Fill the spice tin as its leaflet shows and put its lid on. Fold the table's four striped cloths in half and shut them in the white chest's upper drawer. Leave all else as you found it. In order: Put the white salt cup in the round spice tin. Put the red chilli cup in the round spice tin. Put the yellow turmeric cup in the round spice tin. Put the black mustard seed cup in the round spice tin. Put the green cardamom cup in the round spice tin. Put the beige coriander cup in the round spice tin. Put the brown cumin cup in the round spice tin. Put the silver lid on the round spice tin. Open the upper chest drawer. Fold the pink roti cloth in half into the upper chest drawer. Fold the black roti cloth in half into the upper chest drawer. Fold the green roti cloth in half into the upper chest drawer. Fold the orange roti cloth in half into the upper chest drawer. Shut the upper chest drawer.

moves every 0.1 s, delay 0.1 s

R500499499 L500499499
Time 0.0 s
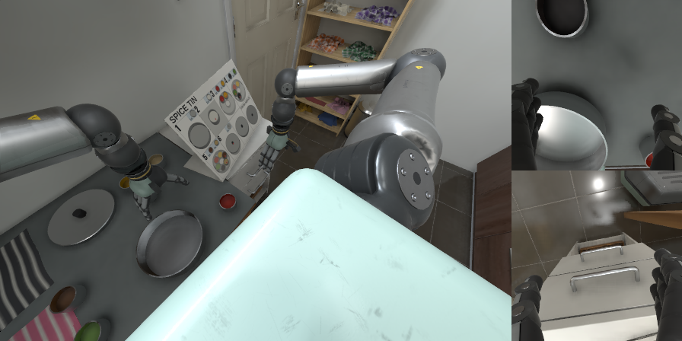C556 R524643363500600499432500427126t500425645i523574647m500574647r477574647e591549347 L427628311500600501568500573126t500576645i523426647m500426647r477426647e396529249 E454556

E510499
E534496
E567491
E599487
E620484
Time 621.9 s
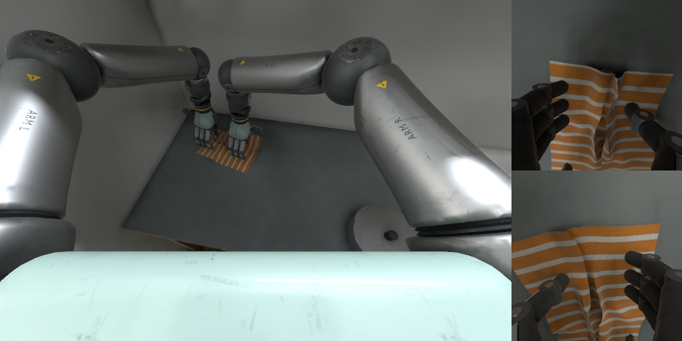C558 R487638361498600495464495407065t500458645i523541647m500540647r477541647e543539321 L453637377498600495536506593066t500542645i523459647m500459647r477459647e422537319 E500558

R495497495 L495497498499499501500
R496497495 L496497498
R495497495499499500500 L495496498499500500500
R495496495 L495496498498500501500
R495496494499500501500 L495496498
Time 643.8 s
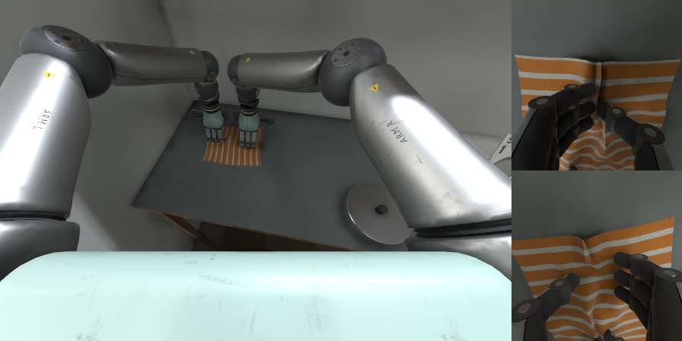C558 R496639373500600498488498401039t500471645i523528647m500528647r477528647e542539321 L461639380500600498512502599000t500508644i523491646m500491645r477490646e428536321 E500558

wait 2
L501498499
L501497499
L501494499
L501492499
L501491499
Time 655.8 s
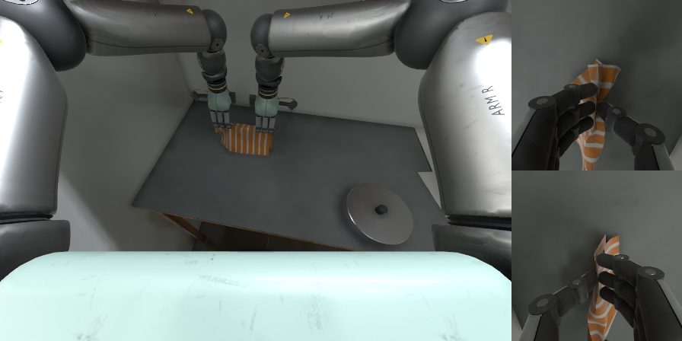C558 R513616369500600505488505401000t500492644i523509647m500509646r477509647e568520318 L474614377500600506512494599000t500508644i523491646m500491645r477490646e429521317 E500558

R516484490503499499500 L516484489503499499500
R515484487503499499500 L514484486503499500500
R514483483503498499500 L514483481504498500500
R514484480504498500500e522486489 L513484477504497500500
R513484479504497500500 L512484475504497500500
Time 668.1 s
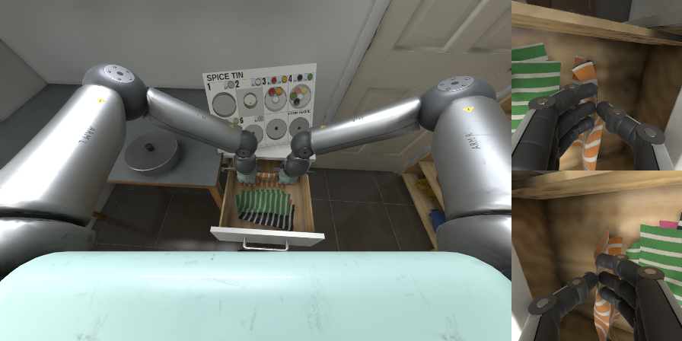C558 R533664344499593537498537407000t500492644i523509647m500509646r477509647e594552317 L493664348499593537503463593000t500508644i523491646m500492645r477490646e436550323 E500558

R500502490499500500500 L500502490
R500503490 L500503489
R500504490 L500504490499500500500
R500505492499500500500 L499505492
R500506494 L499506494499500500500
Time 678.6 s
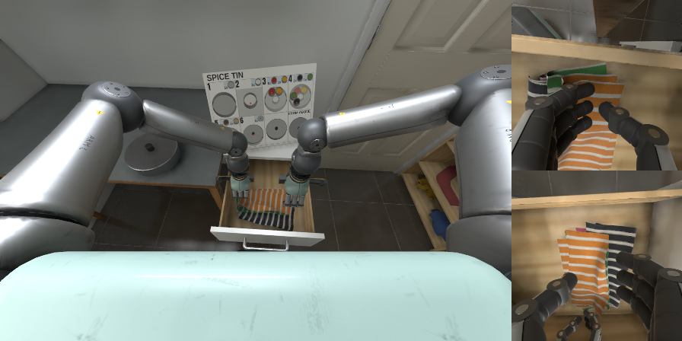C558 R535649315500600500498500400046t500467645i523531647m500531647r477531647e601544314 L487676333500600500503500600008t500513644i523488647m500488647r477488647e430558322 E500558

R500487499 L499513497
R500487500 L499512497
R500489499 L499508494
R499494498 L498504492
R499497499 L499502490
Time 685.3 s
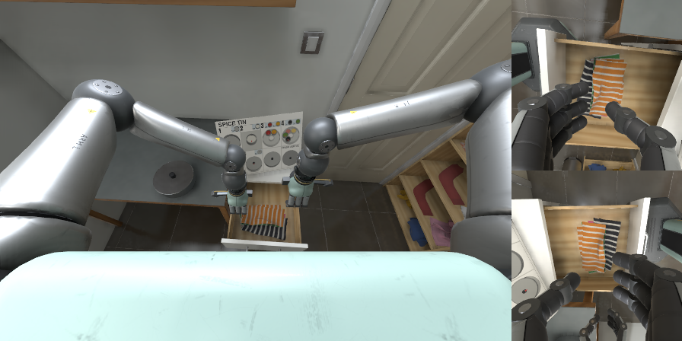C558 R537648310498600507503507400036t500473645i523525647m500526647r477526647e604546312 L485672315500600502503498600027t500523645i523478647m500478647r477478647e426556321 E500558

R506529472512491503500t500506500i500495500m500495500r500495500 L489495496503499500500t500513500i500488500m500488500r500488500
R507529471512491503500t500506500i500495500m500495500r500495500 L489496496503499500500t500513500i500488500m500488500r500488500
R507529472511492503500t500506500i500495500m500495500r500495500 L490496496503500500500t500513500i500488500m500488500r500488500
R506528473511492503500t500506500i500495500m500495500r500495500e531545468 L490496495503500500500t500513500i500488500m500488500r500488500
R505520480509494502500t500506500i500495500m500495500r500495500e533536464 L493496496t500513500i500488500m500488500r500488500
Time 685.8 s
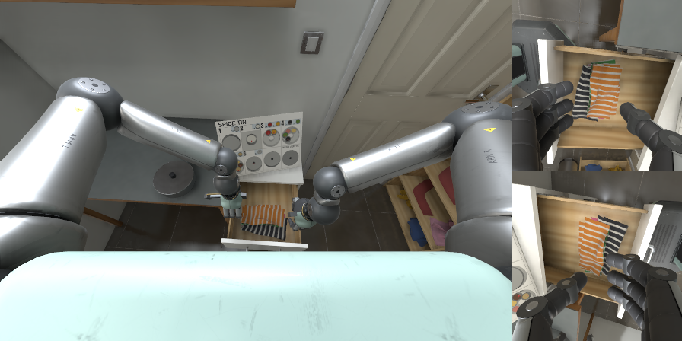C558 R540664296490596527517528406021t500481645i523518647m500519647r477518647e613567304 L479670314500600508502492600062t500540645i523461647m500461647r477461647e421554320 E500558

R505512488506497501500t500506500i500495500m500495500r500495500e527518470 L496497498501500500500t500513500i500488500m500488500r500488500
R501508491504497501500t500505500i500495500m500495500r500495500e523510475 L497498499t500513500i500488500m500488500r500488500
R499507491503497501500i500495500m500495500r500495500e522509473 L496499498501500500500t500513500i500488500m500488500r500488500
R499507491503497501500t500504498i500498499m500498499r500498499e522508472 L496499498t500513500i500488500m500488500r500488500
R499507491503497502500t500511495i500494498m500495498r500495498e517507474 L497498498501500500500t500512500i500488500m500488500r500488500
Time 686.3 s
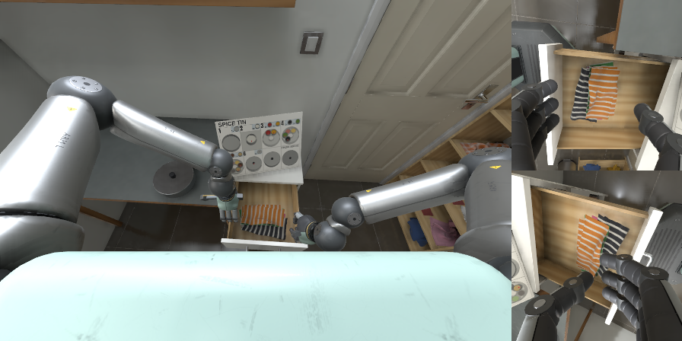C558 R542672289486593535523537410006t500488645i523511647m500512646r477511647e625575289 L477669313500600510502490600101t500560645i523441647m500441647r477441647e419554320 E500558

R502507493503498501500t500501500i500499500m500499500r500499500e512507480 L497498498t500512499i500488499m500488499r500488499
R502508493504498501500t500505498i500497499m500497499r500497499e505511487 L496498498501500500500t500511500i500490500m500490500r500489499
R501508493505497502500t500508496i500495498m500495498r500495498e498515494 L496499498501500500500t500507500i500492499m500492499
R502509492505496501500t500496502i500501501m500500501r500501501e495519495 L496499498501500500500t500506500i500496500m500496500
R503509492505497501500e495520493 L496498498501500500500
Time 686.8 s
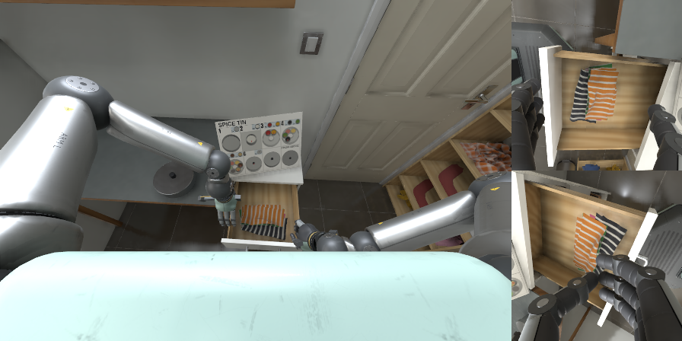C558 R543676286483590539526543413000t500495642i523506645m500509645r477507645e627582283 L475668313500599511502489599126t500573645i523427647m500427646r477427646e417553320 E500558

R502510491505497501500r500503502e496521490 L496498498501500500500
R502510491505497501500e497519488 L496498498501500500500
R502517486507495503500i500501500e500523478 L496498498501500500500
R502526482510493504500e502526468 L496498498501500500500
R503532480511491505500e502524464 L497499498501500500500
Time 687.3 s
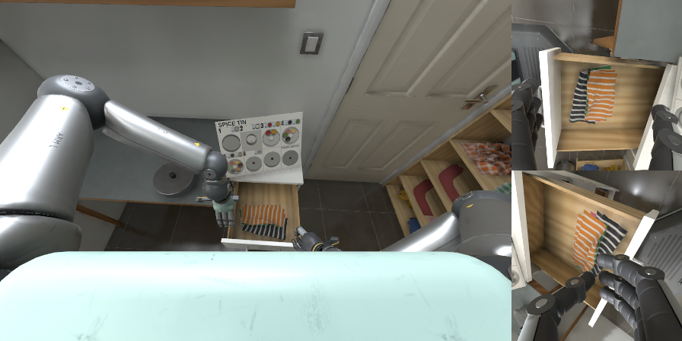C558 R545684280477585547531552420004t500489645i523510647m500510647r477510647e626594272 L474668312500599513502487599126t500576645i523426647m500426647r477426646e416552319 E500558

R502534479512490507500e501520467 L498499498
R501535480511490507500e499519469
R501534482511490507500e496519471
R501535483510490507500e493519472
R500534483509491506500e490520473
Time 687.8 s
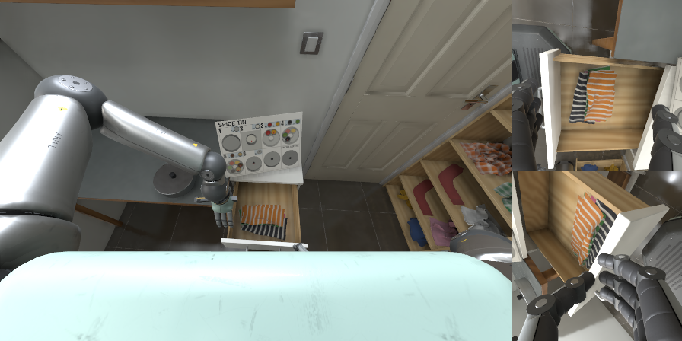C558 R545704270456568558536573441004t500489645i523510647m500510647r477510647e625605255 L473668312500599514502486599126t500576645i523426647m500426647r477426646e415553319 E500558

R500530488507494505500e489518477
R500525494505496503500e489514483
R500523499e489512490
R500522502
R500519503
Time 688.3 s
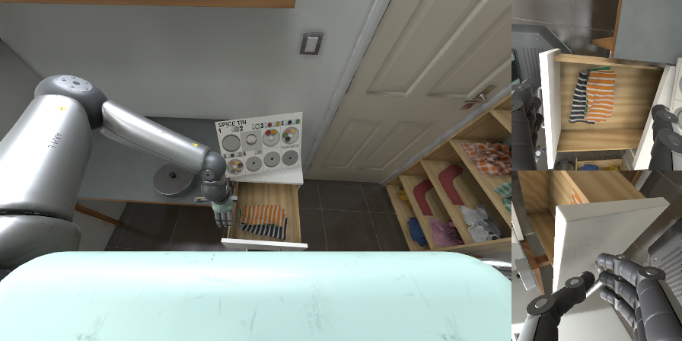C558 R545719268448561560535579450004t500489645i523510647m500510647r477510647e618614247 L473668312500599514502486599126t500576645i523426647m500426647r477426646e415553319 E500558

R500515502
R499509502
R499504500
R499502499
hold
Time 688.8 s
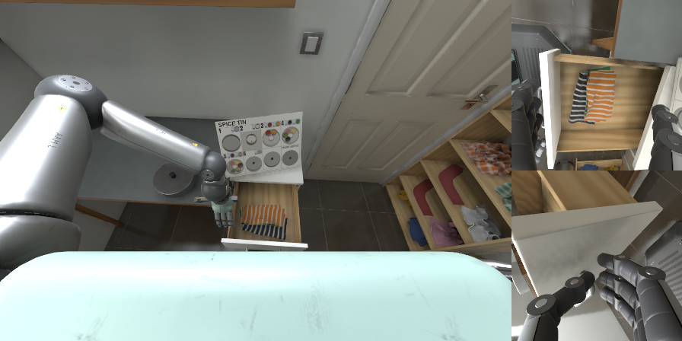C558 R545723268448561560536579450004t500489645i523510647m500510647r477510647e615617246 L473668312500599514502486599126t500576645i523426647m500426647r477426646e415553319 E500558

hold
hold
R500499500
R500499502
R500499503
R500499505
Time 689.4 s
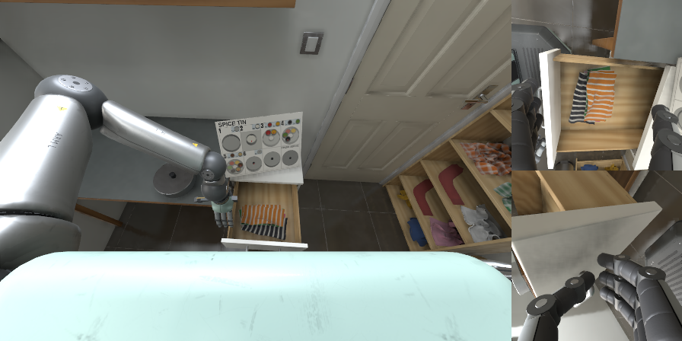C558 R545724269448562560536579449004t500489645i523510647m500510647r477510647e615616247 L473668312500599514502486599126t500576645i523426647m500426647r477426646e415553319 E500558

R500499507500501500500
R500499510
R500499511501502500500
R500499517502503500500
R501500523502504501500
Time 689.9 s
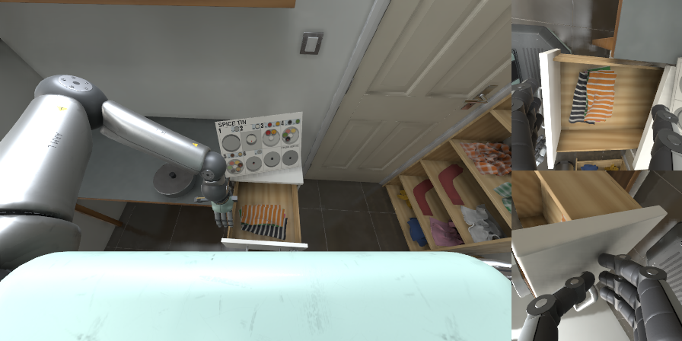C558 R545723272450562560534578448004t500489645i523511646m500510647r477510647e615616248 L473667312500599514502486599126t500576645i523426647m500426647r477426646e415553320 E500558

R501500528502504501500i500498500
R502500529503504501500
R502500530503505501500
R502499529503505501500
R502499528503505500500i500498501
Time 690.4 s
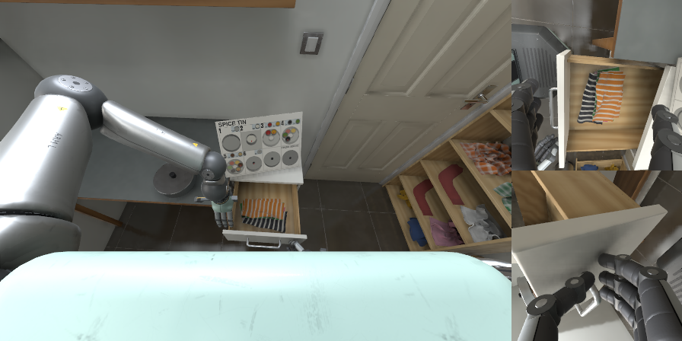C558 R546724284453560566528580447004t500489645i523511646m500510647r477510647e614617250 L473668312500599514502486599126t500576645i523426647m500426647r477426646e415553320 E500558

R502499529503505500500
R502499530503505501500
R502499531503505501500
R502499529503505501500e492503509
R502499529503505501500i500498500e492504509
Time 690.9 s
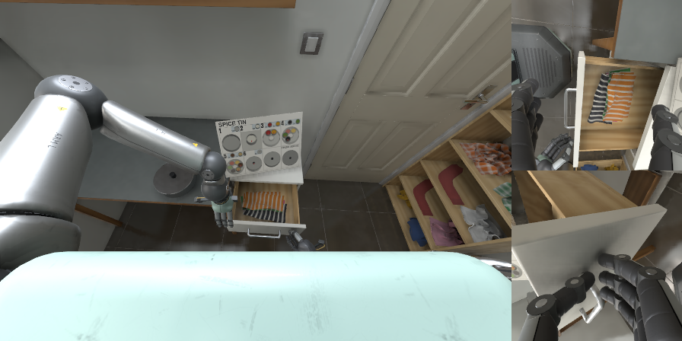C558 R546724297459557572522582447003t500489645i523510647m500510647r477510647e611619253 L473668312500599514502486599126t500576645i523426647m500426647r477426646e416553320 E500558

R502499529503504501500t500499500e493504508
R503499529503505501500
R503498529503505500500i500498500
R503498529503505500500
R503498530504505501500t500497501
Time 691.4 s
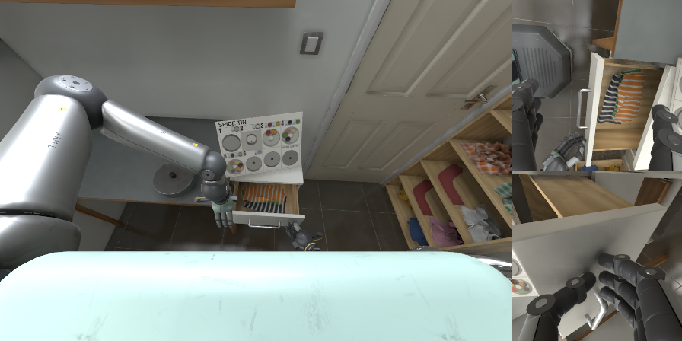C558 R547724309465554577516584448002t500490644i523511647m500510647r477510647e608620255 L473668312500599514502486599126t500576645i523426647m500426647r477426646e416553320 E500558

R503499529504505500500
R503498529503506500500i500497499
R503498529503506500500t500496502
R504498529503505500500t500495502
R504498529503505500500t500494503
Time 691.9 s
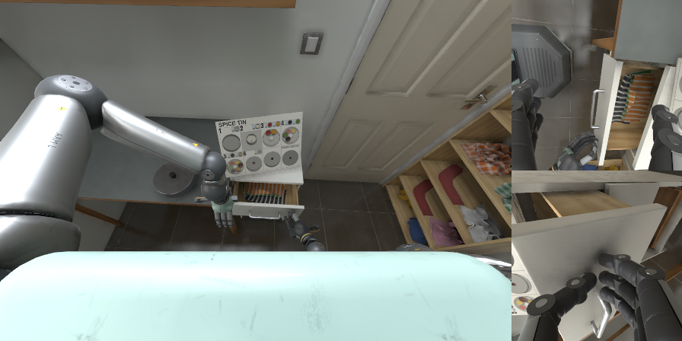C558 R547724320471550581511586451001t500491643i523511647m500510647r477510647e603623257 L473668312500599514502486599126t500576645i523426647m500426647r477426646e416553320 E500558

R504498529503506501500t500493503
R504498528503506501500t500492503
R504498528503506500500i500497499
R504498529503506500500t500491504
R504498529503506500500t500490504i500498499
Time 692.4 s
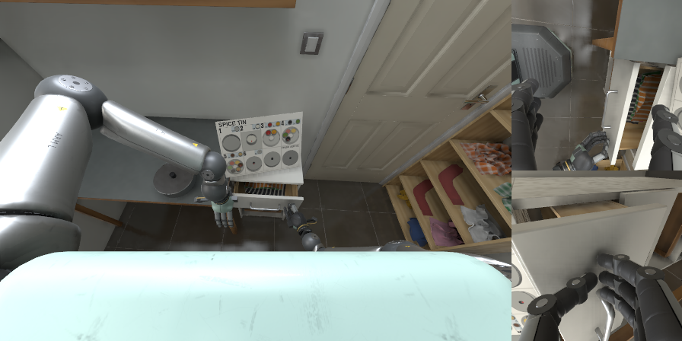C558 R547724333478547586505588453000t500492643i523509647m500510647r477510647e597625259 L473668312500599514502486599126t500576645i523426647m500426647r477426646e416553319 E500558

R504498528503505500500t500489505
R504497523502505500500t500488505i500501500
R504497518502504500500t500487505i500502501
R504497513t500487505
R504497509t500486505
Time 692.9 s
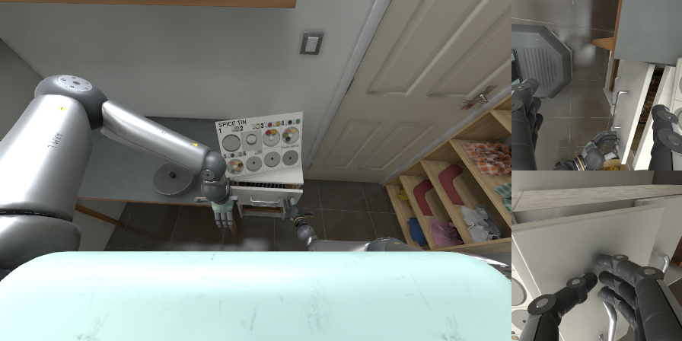C558 R548724341484545588502589455001t500491644i523509646m500510647r477510647e592627261 L473668312500599514502486599126t500576645i523426647m500426647r477426646e416553319 E500558

Ri500501500
R503497507t500486505
Rt500485505
hold
Rt500485504
Rt500484504
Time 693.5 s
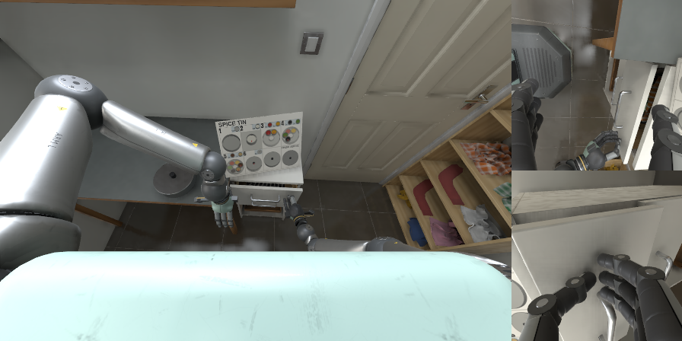C558 R548725342484545588502589455003t500489645i523510647m500510647r477510647e591627261 L473668312500599514502486599126t500576645i523426647m500426647r477426646e416553319 E500558

R503496507501501500500
R503496508t500484504
R503496511
R502497514502502500500
R502496516
R502496515
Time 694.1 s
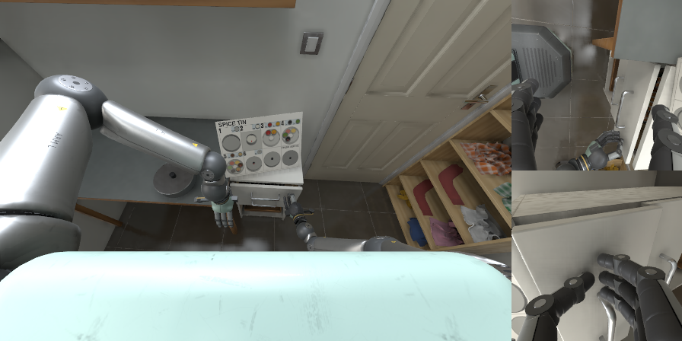C558 R548725345485544589501590456004t500488644i523510647m500510647r477510647e590627262 L473668312500599514502486599126t500576645i523426647m500426647r477426646e416553319 E500558

R502496515502502500500
R502496515t500486504
R502496515
R503496515501501500500
R502496513t500487504
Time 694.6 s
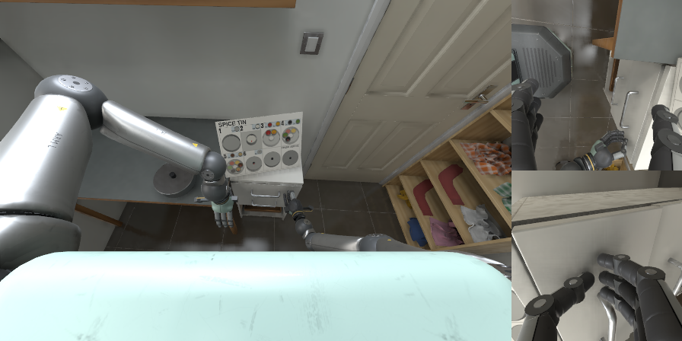C558 R549725350486543589500590456004t500488644i523510647m500510647r477510647e587628264 L473668312500599514502486599126t500576645i523426647m500426647r477426646e416553319 E500558

R502496510501501500500
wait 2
R502496507t500488504
hold
R502496509
R502496510
R502496511
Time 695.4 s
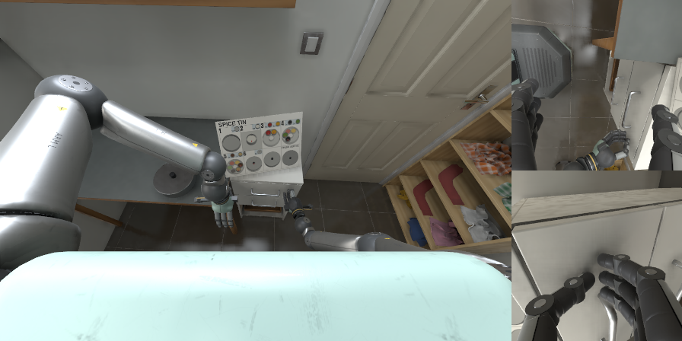C558 R548724351487543589500590456003t500490644i523510647m500510647r477510647e586628265 L473667312500599514502486599126t500576645i523426647m500426647r477426646e416553320 E500558

Rt500487505
hold
R503498510501501500500
hold
Rt500485506
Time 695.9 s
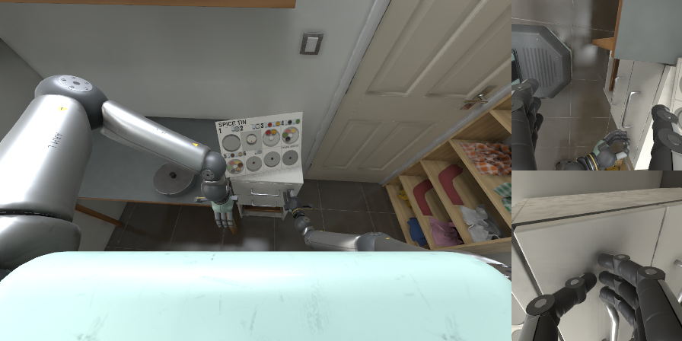C558 R549724352487543589500590457002t500491643i523510647m500510647r477510647e586628265 L473668313500599514502486599126t500576645i523426647m500426647r477426646e416553320 E500558

Rt500483506i500502500m500502500r500502500
R502498508t500478505i500506500m500505500r500506500
R502498506t500473505i500509500m500509500r500509500
R502497500t500468503i500511500m500511500r500511500
R502495493t500464502i500512500m500512500r500512500e504498500
R501495487t500463499i500512500m500512500r500512500e505499498
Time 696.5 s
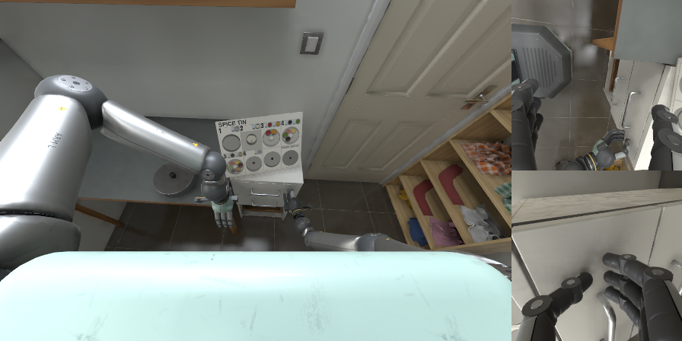C558 R549725348487543589500590456029t500474646i523521647m500521647r477521647e587628263 L473668312500599514502486599126t500576645i523426647m500426647r477426646e416553319 E500558

R500496482t500466497i500512500m500512500r500512500e506500494
R499497480t500473495i500512500m500512500r500512500e510499493
R499495480499499500500t500498499i500512500m500512500r500512500e513497495
R499492482497498499500t500507501i500512500m500512500r500512500
R499490485497498499500t500508502i500512500m500512500r500512500
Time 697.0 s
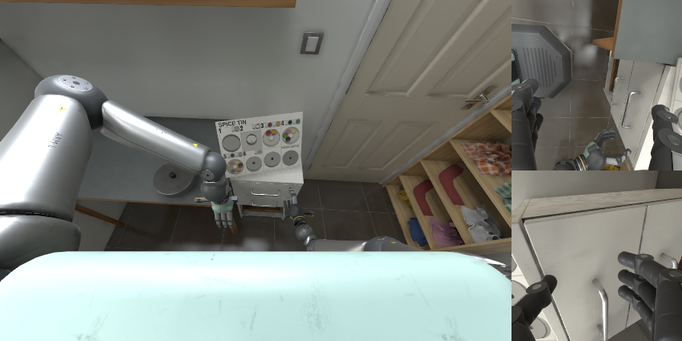C558 R549722340487544589500590456075t500444643i523537647m500537647r477537647e594626261 L473668312500599514502486599126t500576645i523426647m500426647r477426646e416553319 E500558

R499489486497498499500t500501501i500512500m500512500r500512500
R499488486496498499500t500495501i500512500m500512500r500512500
R500488486496498499500t500491501i500512500m500512500r500512500
R500488486496498500500t500489500i500512499m500512499r500512499
R499488486496498500500t500488500i500512500m500512500r500512500
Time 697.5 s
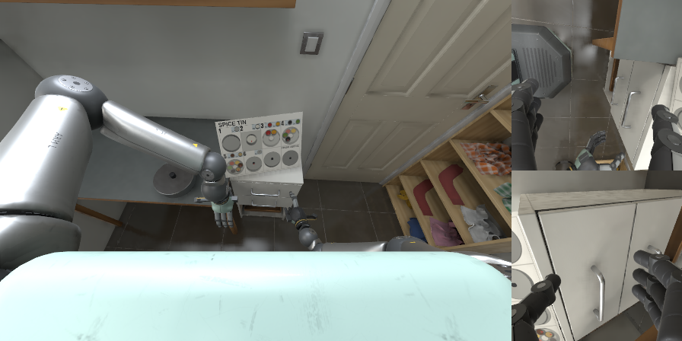C558 R548716331484551584504586449096t500443645i523556647m500556647r477556647e605621260 L473668312500599514502486599126t500576645i523426647m500426647r477426646e416553319 E500558

R499487486496498499500t500487500i500512500m500512500r500512500
R499488486496498499500t500488500i500511500m500511500r500511500
R499488487496498499500t500492501i500510500m500509500r500509500
R499489487496498499500t500494500m500506500r500506500
R499489486496498499500t500495499
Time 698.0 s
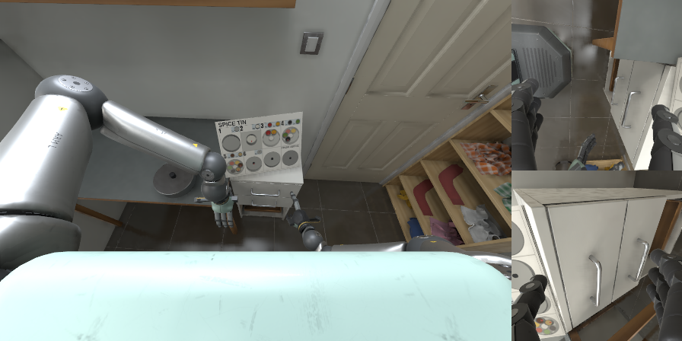C558 R548710325483558580507582443126t500428646i523573647m500572647r477572647e613615260 L473668312500599514502486599126t500576645i523426647m500426647r477426646e416553319 E500558

R499488486497498499500m500501500r500501500
R499487486497498499500
R499488487496498500500
R499488487496498500500
R499489487496498499500
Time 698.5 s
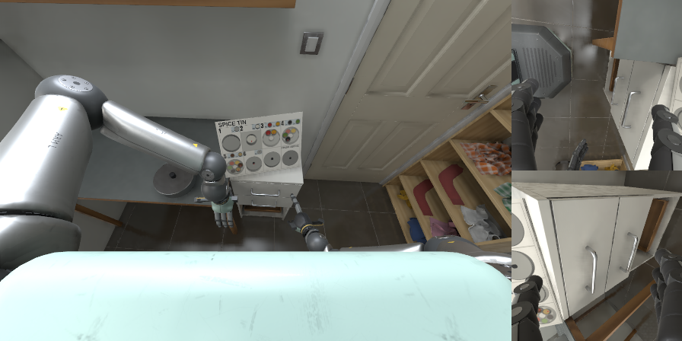C558 R548705318481564575510577437126t500425645i523574647m500574647r477574647e620609259 L473668312500599514502486599126t500576645i523426647m500426647r477426646e416553319 E500558

R499490488497498499500
R499493492498499500500
R500497495499499500500
hold
R499499499
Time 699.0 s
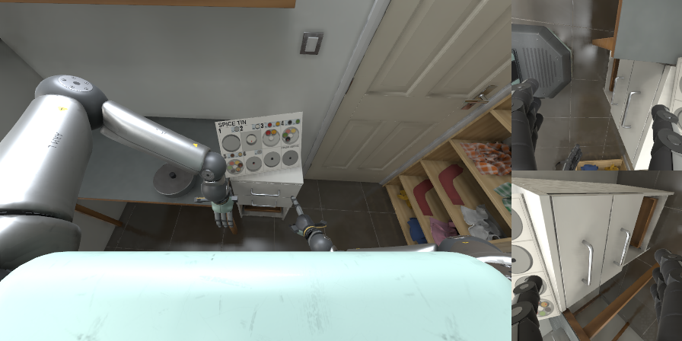C558 R548701314479567571512574434126t500424645i523574647m500574647r477574647e623607258 L473668312500599514502486599126t500576645i523426647m500426647r477426646e415553319 E500558

hold
hold
hold
hold
hold
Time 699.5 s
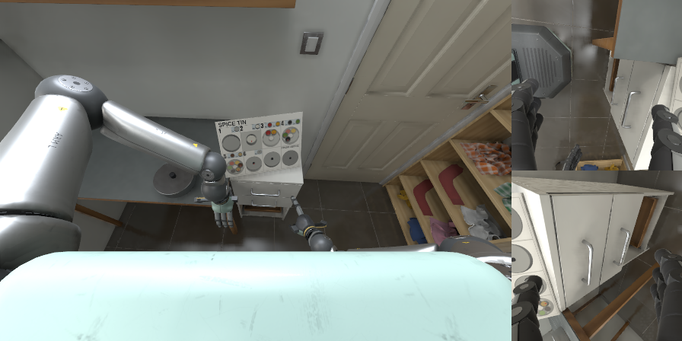C558 R547701314479567571512574434126t500424645i523574647m500574647r477574647e623607258 L473668312500599514502486599126t500576645i523426647m500426647r477426646e415553319 E500558

hold
hold
hold
hold
hold
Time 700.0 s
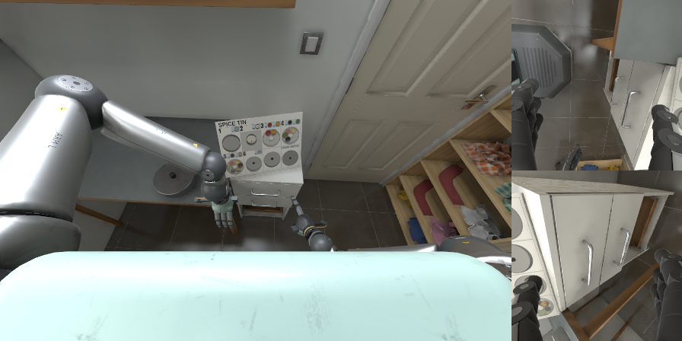C558 R547701314479567571512574434126t500424645i523574647m500574647r477574647e623607258 L473668312500599514502486599126t500576645i523426647m500426647r477426646e415553319 E500558

done
